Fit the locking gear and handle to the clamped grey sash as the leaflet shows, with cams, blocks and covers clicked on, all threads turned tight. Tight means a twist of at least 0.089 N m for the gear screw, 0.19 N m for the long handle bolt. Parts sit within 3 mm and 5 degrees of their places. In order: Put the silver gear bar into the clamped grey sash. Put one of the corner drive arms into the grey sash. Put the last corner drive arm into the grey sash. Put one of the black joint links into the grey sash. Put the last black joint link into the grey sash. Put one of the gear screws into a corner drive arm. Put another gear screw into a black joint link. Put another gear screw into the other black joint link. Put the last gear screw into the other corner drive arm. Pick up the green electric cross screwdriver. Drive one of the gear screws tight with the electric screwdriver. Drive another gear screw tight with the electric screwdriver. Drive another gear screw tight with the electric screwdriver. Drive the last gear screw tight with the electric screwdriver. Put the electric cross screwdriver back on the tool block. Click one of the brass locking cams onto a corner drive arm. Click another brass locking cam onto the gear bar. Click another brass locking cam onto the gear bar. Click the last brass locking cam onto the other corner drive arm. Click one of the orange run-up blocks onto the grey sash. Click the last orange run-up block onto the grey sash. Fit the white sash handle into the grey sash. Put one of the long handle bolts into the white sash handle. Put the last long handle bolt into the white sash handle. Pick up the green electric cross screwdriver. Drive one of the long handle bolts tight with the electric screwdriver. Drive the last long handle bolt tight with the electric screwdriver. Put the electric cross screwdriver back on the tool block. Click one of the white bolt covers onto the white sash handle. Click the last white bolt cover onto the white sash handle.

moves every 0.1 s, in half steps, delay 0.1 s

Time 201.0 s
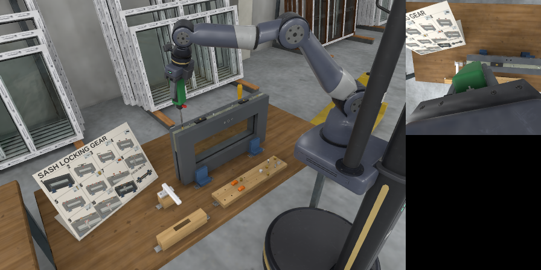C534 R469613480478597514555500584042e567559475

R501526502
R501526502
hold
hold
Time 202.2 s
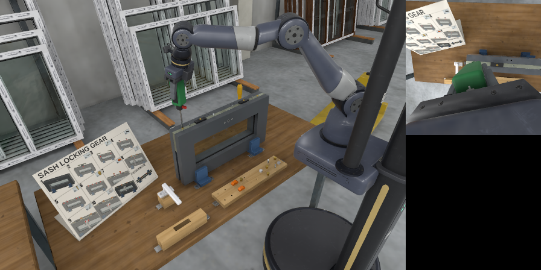C534 R469614480479597514555500584042e567559475

hold
R501520502
hold
hold
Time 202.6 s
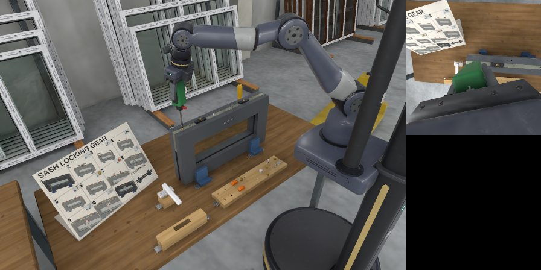C534 R469615480479597514555500584042e567559475

hold
R503518501
hold
hold
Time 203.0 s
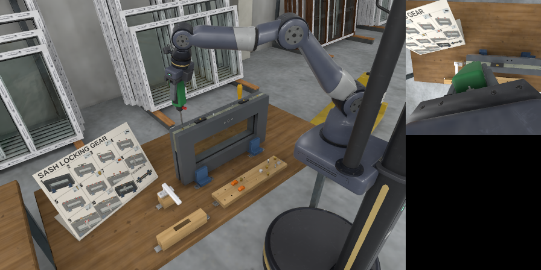C534 R469615480479597514554500584042e567559475

hold
hold
R501518502
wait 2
R503508501498500501500
R503500501498498501500
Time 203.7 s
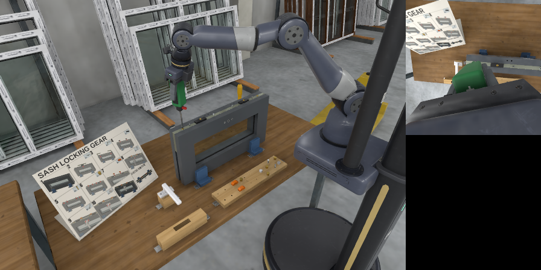C534 R469615480478597514554500584042e567559475

R500496500499496498500
R500492500500496500500
R504488500498492501500
R504482500499490503500
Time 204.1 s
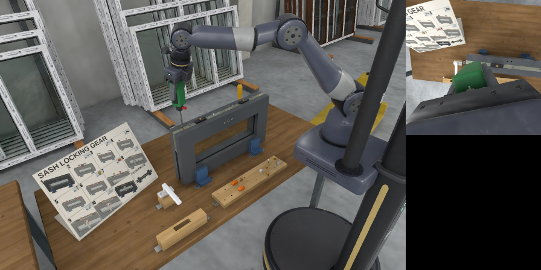C534 R469614480479597512550500587042e567559475

R504476500501492502500
R505470502500496500500
R513470523500500500500
R523476549500506500500
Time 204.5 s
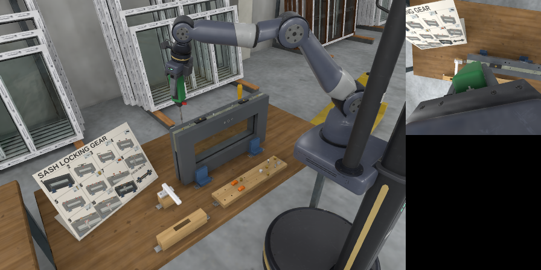C534 R470609482478597512547500588042e568557476

R533480575500508500500
R541484589500508500500
R543490595500510500500
R544498597500510500500
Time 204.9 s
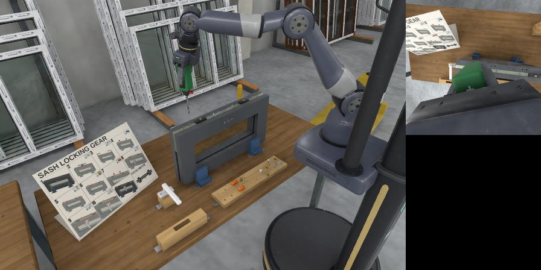C534 R477606501479597513553500585042e575552484

R543512595500508500500
R542522593500508500500
R540534587502510499500
R539544586503510501500
